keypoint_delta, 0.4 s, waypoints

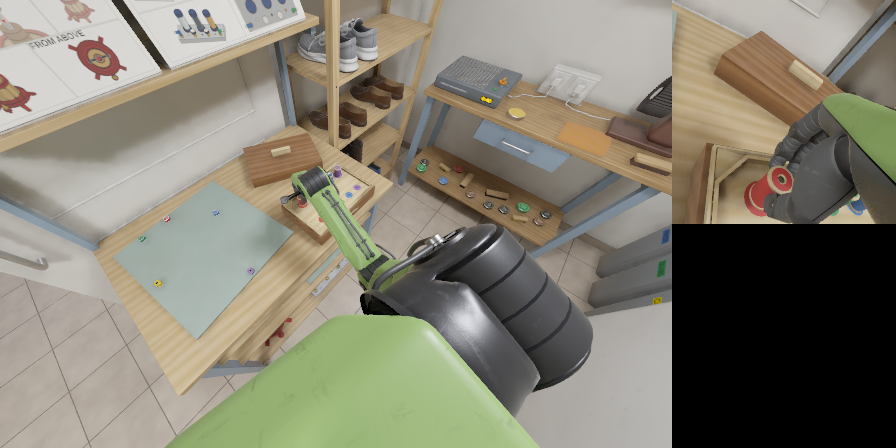R -119 611 491, -5 100 8, -38 -9 92, 19, tips 15 28 124, 24 63 126, 6 61 125, -10 42 57. Base. Camera 1567, 0 85 53, 100 0 0

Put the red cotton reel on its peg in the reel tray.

R500505500502500496499499504t500497500i500502500m500503500r500500501 B500500500
